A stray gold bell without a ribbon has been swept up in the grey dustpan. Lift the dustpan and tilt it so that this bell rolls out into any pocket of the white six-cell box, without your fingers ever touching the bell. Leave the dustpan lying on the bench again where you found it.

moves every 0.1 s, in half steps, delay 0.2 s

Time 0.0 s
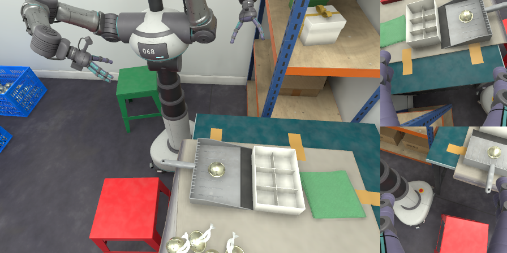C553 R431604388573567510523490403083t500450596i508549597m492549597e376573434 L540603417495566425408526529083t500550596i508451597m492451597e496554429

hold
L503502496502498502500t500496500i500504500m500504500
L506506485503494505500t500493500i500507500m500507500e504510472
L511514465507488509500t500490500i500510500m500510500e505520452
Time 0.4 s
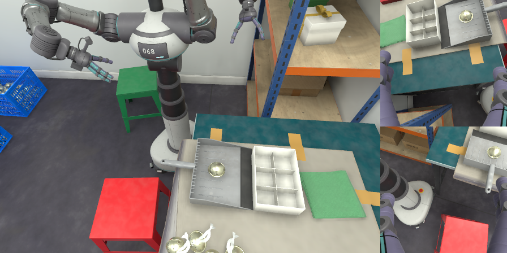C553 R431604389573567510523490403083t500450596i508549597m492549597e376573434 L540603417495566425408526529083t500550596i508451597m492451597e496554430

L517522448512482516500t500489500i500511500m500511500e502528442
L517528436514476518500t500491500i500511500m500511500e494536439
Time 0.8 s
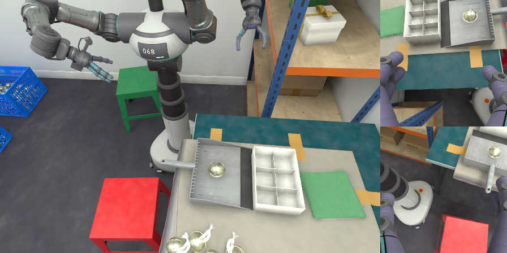C553 R431604388573567511523490403083t500450596i508549597m492549597e376574434 L543607409496571429403516520064t500538596i508463597m492463597e496558421

L497532423514470516500t500495500i500504500m500504500e464552453
L487534421512468516500t500494500i500504500m500504500e455556463
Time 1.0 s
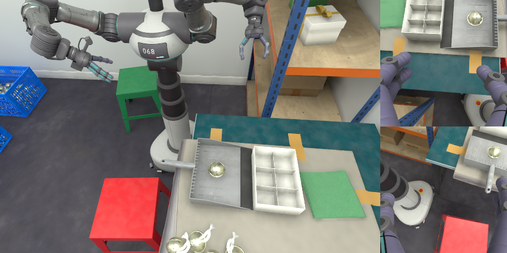C553 R431604388573567510523490403083t500450596i508549597m492549597e376573434 L544611400499574433401508511054t500534596i508469597m492469597e495563414

L479534422510468514500t500501500i500503500m500503500e449556473
L477532434508470513500t500488499i500514498m500514498e464504515
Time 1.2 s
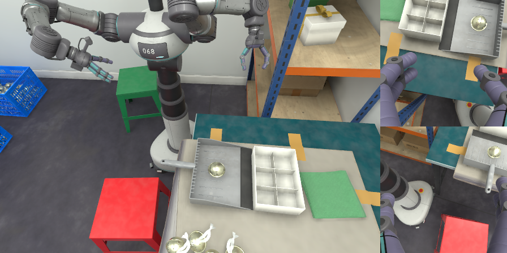C553 R431604388573567511523490403083t500450596i508549597m492549597e376573434 L544615392502578437400502499048t500532596i508472597m492472597e491568409

L477526448505476511500t500501500i500501500m500501500e488450555
L478520458501480506500t500498500e499450552
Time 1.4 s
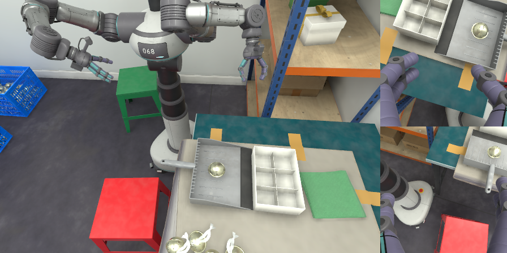C553 R431604388573567511523490403083t500450596i508549597m492549597e376573434 L541619384505580441401497488045t500531597i508474597m492474597e486575405

L475520460501482504500t500500499e498474530
L465530451503476506500t500499500e495486520
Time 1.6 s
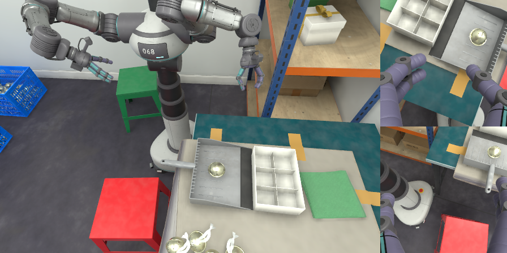C553 R431604389573567511523490403083t500450596i508549597m492549597e376574434 L539621378507581442402494479037t500527596i508479597m492479597e484570411

L454538441503468508500t500499500e494494511
L444544440499466510500e494502503
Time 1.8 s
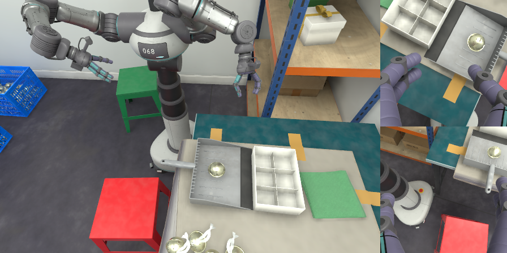C553 R431604388573567511523490403083t500450596i508549597m492549597e376573434 L536624374510582443404493472040t500527596i508475597m492475597e484567414

L439548445497464510500e492508497
L436552453495464509500e491512493
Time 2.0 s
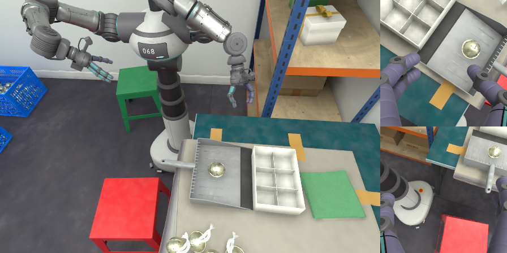C553 R431604389573567511523490403083t500450596i508549597m492549597e376573434 L530628367515583445409490460041t500527596i508475597m492475597e483566416

L433552458493466509500e494514487
L432552464491466509500e498514484
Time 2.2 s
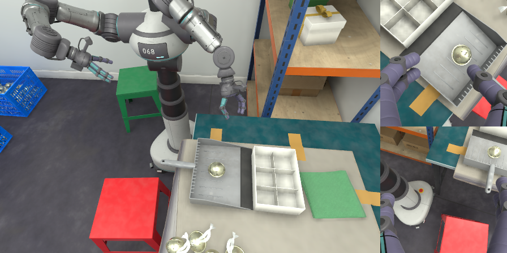C553 R431604388573567511523490403083t500450596i508549597m492549597e376574434 L524634361519582446416486448041t500526596i508475597m492475597e482567416

L433550470489466509500e497518481
L448538481491474507500
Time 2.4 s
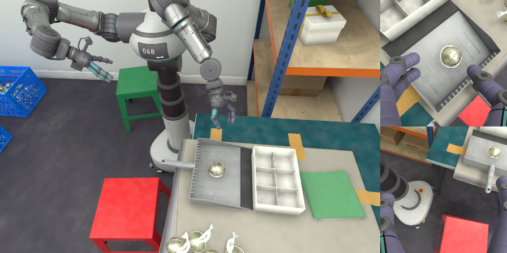C553 R431604388573567511523490403083t500450596i508549597m492549597e376574434 L516640357523581446423481439041t500526596i508475597m492475597e481568414

L465526493495482505500
L472520496495486503500
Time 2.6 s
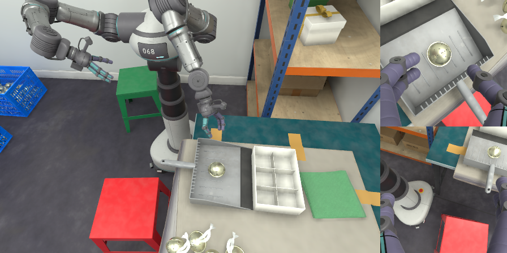C553 R431604388573567511523490403083t500450596i508549597m492549597e376573434 L509645354527580446432476431041t500526596i508475597m492475597e481570412

L473520494494488503500e493514491
L469522492491486505500e499512490
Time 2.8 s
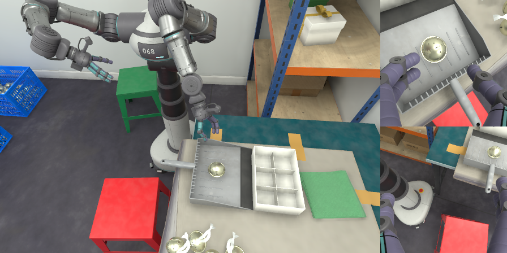C553 R431604388573567511523490403083t500450596i508549597m492549597e376573434 L506647353529579447437474427041t500526596i508475597m492475597e480572411

L454532494487478508500e498518486
L442540498484472510500e494526483
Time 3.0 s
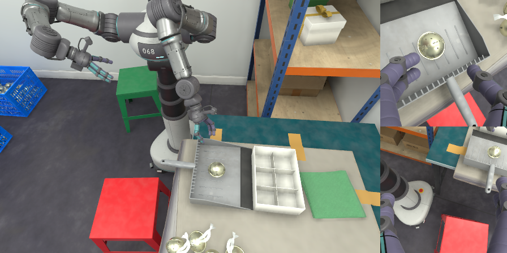C553 R431604388573567511523490403083t500450596i508549597m492549597e376573434 L503650353531579446440472425041t500526596i508475597m492475597e479574411

L437542503484470510500e490530482
L439542506482470510500e488534482
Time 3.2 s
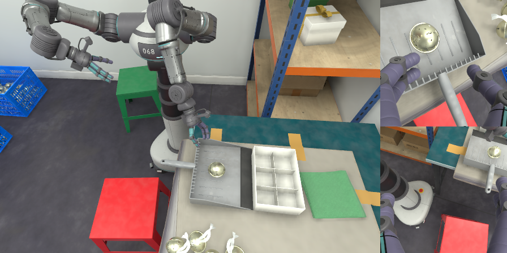C553 R431604388573567511523490403083t500450596i508549597m492549597e376574434 L497654352533577445448466421041t500526596i508475597m492475597e478575409

L440540510482470512500e490536482
L441536514482470512500e492536485
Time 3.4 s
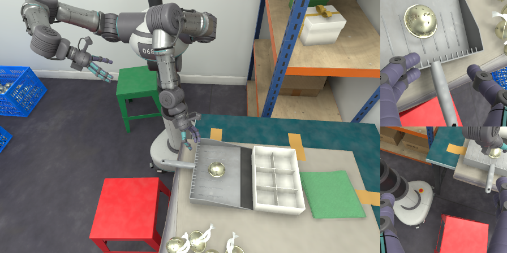C553 R431604388573567511523490403083t500450596i508549597m492549597e376573434 L491658353537574444459459418041t500526596i508475597m492475597e477579407

L445532517482472512500e492538485
L451528517482474510500e494536487
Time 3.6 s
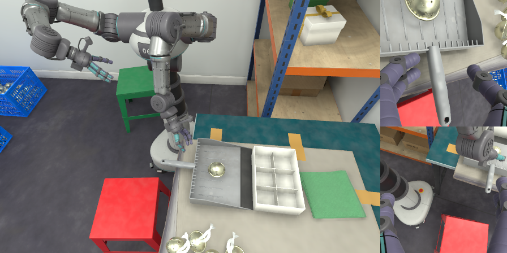C553 R431604388573567511523490403083t500450596i508549597m492549597e376573434 L484663354540572444470452418041t500526596i508475597m492475597e476583405

L466520515487480508500e495528489
L479514509493488505500e497518494
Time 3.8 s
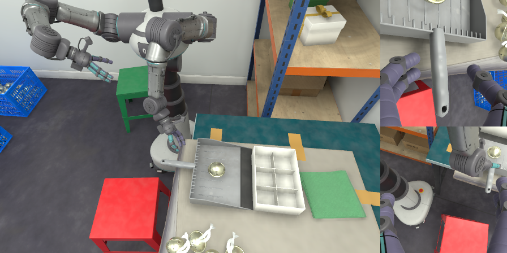C553 R431604388573567511523490403083t500450596i508549597m492549597e376574434 L478666356543570443481445418041t500526596i508475597m492475597e475587404

L489506505495494503500e498508498
hold
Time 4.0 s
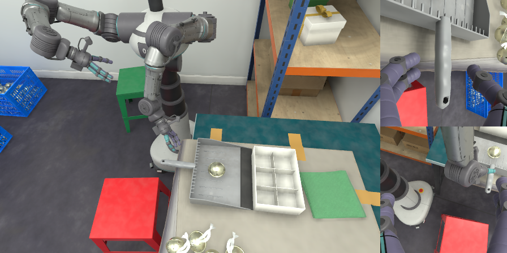C553 R431604388573567511523490403083t500450596i508549597m492549597e376574434 L475668357545569443488441420041t500526596i508475597m492475597e475590402

hold
hold
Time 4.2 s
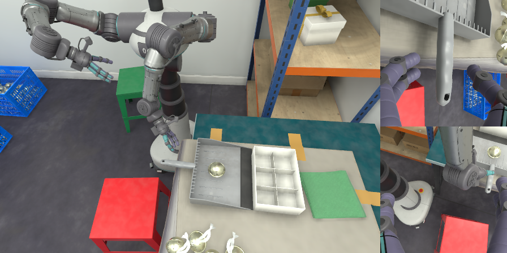C553 R431604388573567511523490403083t500450596i508549597m492549597e376573434 L474669357545569443490440421041t500526596i508475597m492475597e475591402

L503508492
L508520483502502498500e514522484
L514536472e530540470
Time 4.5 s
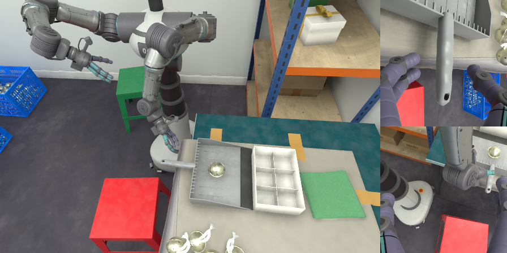C553 R431604388573567511523490403083t500450596i508549597m492549597e376573434 L474669357545569443490440421041t500526596i508475597m492475597e475591402

L517546462t500498500i500502500m500502500e537556465
L518548460t500495500i500505500m500505500e541564467
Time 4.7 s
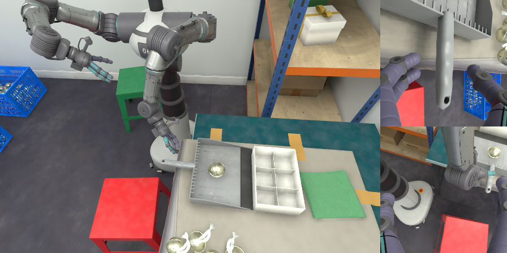C553 R431604389573567511523490403083t500450596i508549597m492549597e376574434 L475671356545569443489441420041t500526596i508475597m492475597e476593400

L515546464t500495500
L510536471t500495500i500505500m500505500
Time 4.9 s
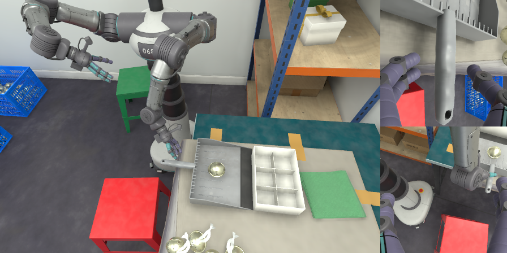C553 R431604388573567511523490403083t500450596i508549597m492549597e376573434 L476676351545569443489441420040t500526596i508475597m492475597e480599397

L503524480t500499500i500505500m500505500
L500518486i500506500m500506500
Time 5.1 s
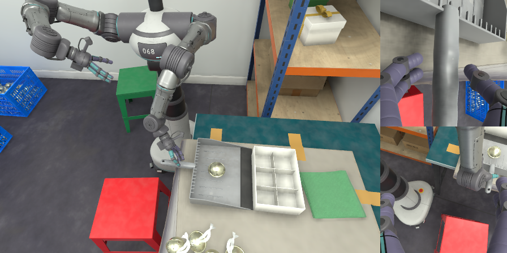C553 R431604388573567511523490403083t500450596i508549597m492549597e376574434 L478681347545569443489441420034t500523596i508478597m492478597e483606394

L498516488i500506500m500506500
L497514490i500506500m500506500
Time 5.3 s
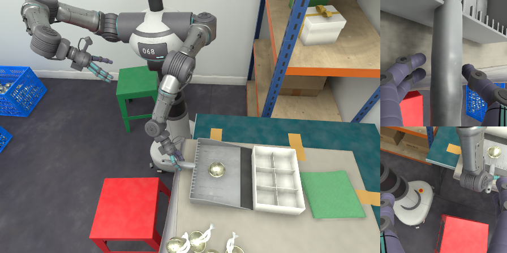C553 R431604388573567511523490403083t500450596i508549597m492549597e376573434 L478684345545569443489441420029t500521596i508480597m492480597e484610394

L497512492i500506500m500506500
L497510494i500506500m500506500
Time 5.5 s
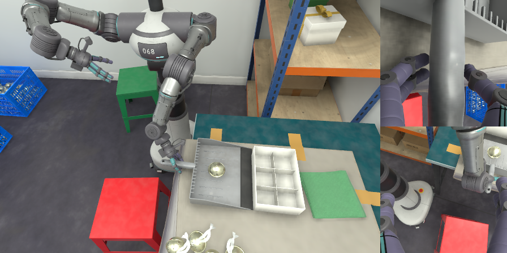C553 R431604388573567511523490403083t500450596i508549597m492549597e376573434 L478686344545569443489441420027t500522596i508484597m492484597e484613394

L499506496i500506500m500506500
Li500506500m500506500
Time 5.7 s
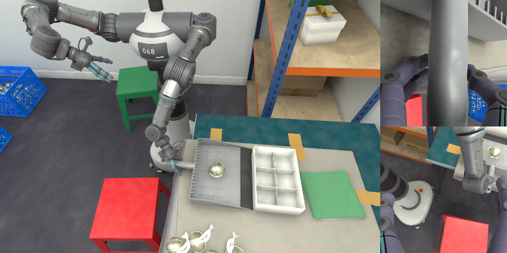C553 R431604388573567511523490403083t500450596i508549597m492549597e376573434 L478687343545569443489441420023t500522596i508487597m492487597e484616394

L500500498i500506500m500506500
Li500506500m500506500
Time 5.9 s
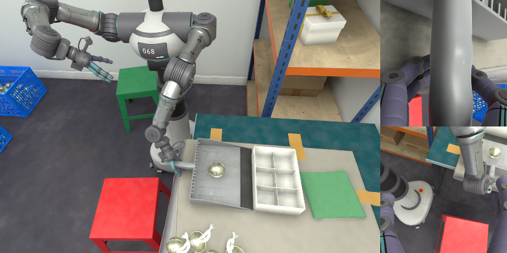C553 R431604389573567511523490403083t500450596i508549597m492549597e376573434 L478688342545569443489441420020t500522596i508490597m492490597e484617394

L500500500t500494499i500504498m500504498
Lt500483494i500511494m500511494
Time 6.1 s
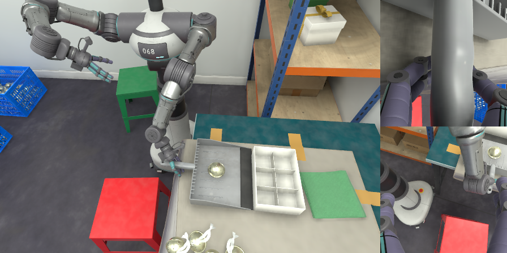C553 R431604388573567511523490403083t500450596i508549597m492549597e376573434 L478688342545569443489441420017t500522596i508494597m492494597e484617394

Lt500497500i500502500m500502500
Lt500499501
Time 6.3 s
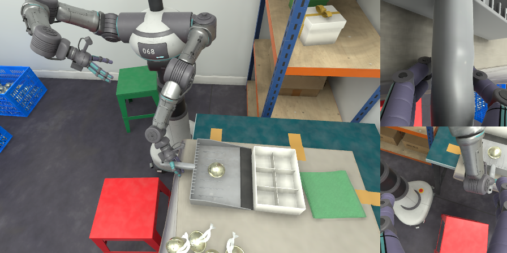C553 R431604388573567511523490403083t500450596i508549597m492549597e376573434 L478688342545569443489441420013t500521596i508497597m492497597e484617394

Lt500500502
Lt500497501
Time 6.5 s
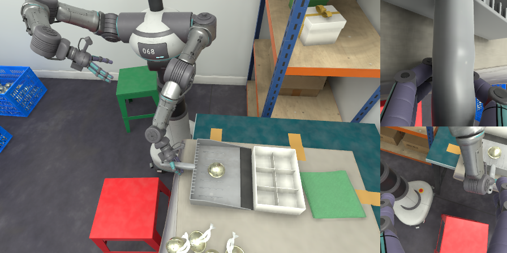C553 R431604388573567511523490403083t500450596i508549597m492549597e376573434 L478688342545569443489441420000t500511594i508502594m492502594e484617394

Lt500495500
Lt500496498i500504498m500504498
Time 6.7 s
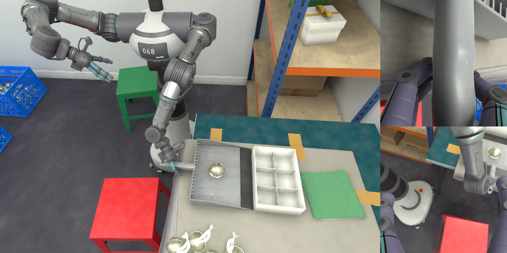C553 R431604388573567511523490403083t500450596i508549597m492549597e376573434 L478688342545569443489441420003t500514596i508499597m492499597e484617394

Lt500485492i500513492m500513492
Lt500476483i500521485m500521485
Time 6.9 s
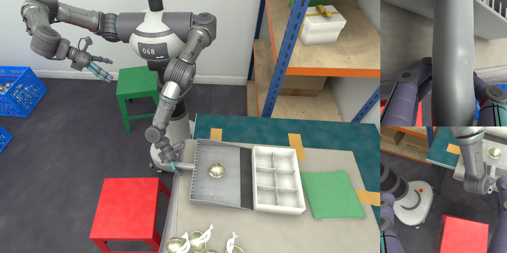C553 R431604388573567511523490403083t500450596i508549597m492549597e376573434 L478688342545569443489441420001t500511596i508499597m492499597e484617394

Lt500476482i500520485m500520485
Lt500485491i500513492m500513492
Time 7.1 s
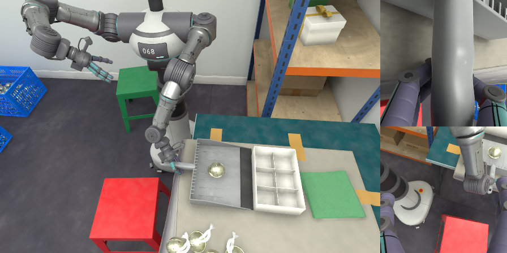C553 R431604388573567511523490403083t500450596i508549597m492549597e376573434 L478688342545569443489441420000t500506593i508504594m492504594e484617394

Lt500491495i500508495
Lt500493497i500506497m500502499
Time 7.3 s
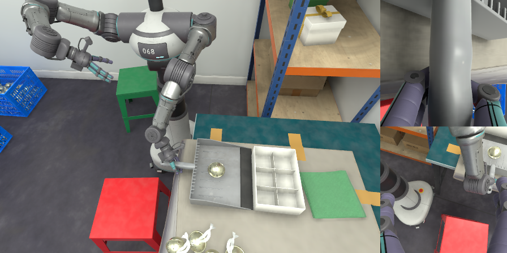C553 R431604388573567511523490403083t500450596i508549597m492549597e376573434 L478688342545569443489441420000t500498589i508511590m492513588e484617394

Lt500491494i500509493m500506495
Lt500490494i500512491m500509492
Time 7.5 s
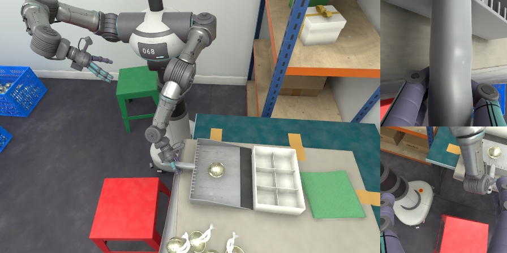C553 R431604389573567511523490403083t500450596i508549597m492549597e376573434 L478688342545569443489441420000t500498589i508510591m492512590e484617394

Li500513489m500511490
L500500500500500498500t500488493i500515489m500513489
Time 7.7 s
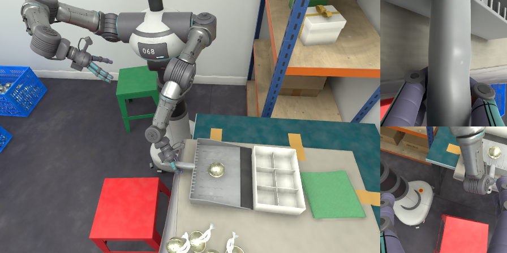C553 R431604388573567511523490403083t500450596i508549597m492549597e376573434 L478688342545569443489441420000t500497589i508510591m492512590e484617394

L496498501499502496500t500485492
L492492503497502492500
L490486503497500490500t500485491i500516488
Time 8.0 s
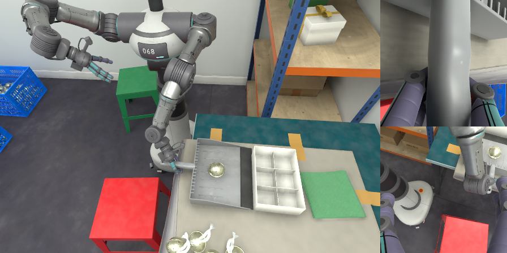C553 R431604388573567511523490403083t500450596i508549597m492549597e376573434 L478688342545569443489441420000t500497589i508510591m492513589e484617394

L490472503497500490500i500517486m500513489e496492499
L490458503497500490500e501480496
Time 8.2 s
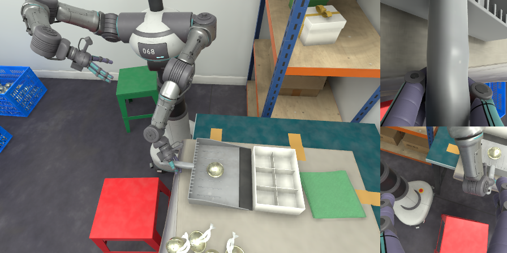C553 R431604388573567511523490403083t500450596i508549597m492549597e376573434 L477687342546567442487441421000t500496590i508509592m492513590e483617395

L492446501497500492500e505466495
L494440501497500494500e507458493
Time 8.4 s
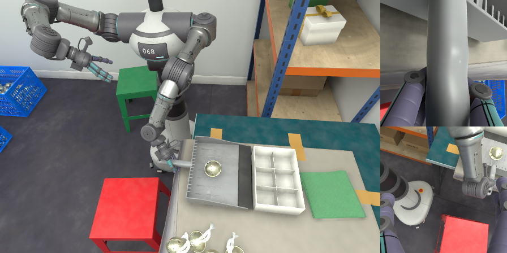C553 R431604388573567511523490403083t500450596i508549597m492549597e376574434 L475684342548565442485440421000t500496590i508508592m492513590e482616395

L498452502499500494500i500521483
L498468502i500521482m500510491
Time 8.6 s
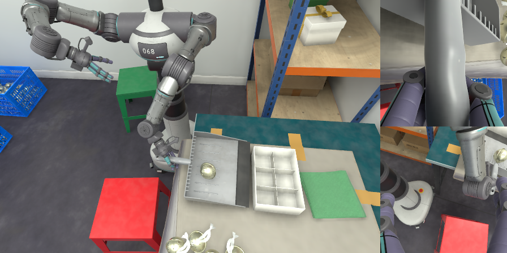C553 R431604388573567511523490403083t500450596i508549597m492549597e376573434 L474678342550563441484440422000t500496590i508507593m492514589e483613394

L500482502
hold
